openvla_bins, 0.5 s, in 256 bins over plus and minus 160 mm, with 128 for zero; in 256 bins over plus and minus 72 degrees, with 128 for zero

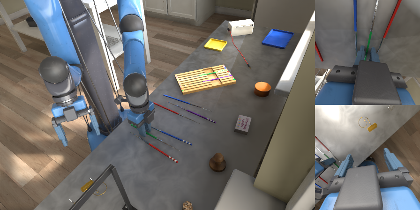R -245 98 737, 20 88 42, -93 31 -21, 94. L -48 97 876, 10 72 69, -60 59 -53, 20. Camera 683, -10 -72 -69

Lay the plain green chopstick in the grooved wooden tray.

128 128 128 128 128 128 254 128 128 128 128 128 128 0
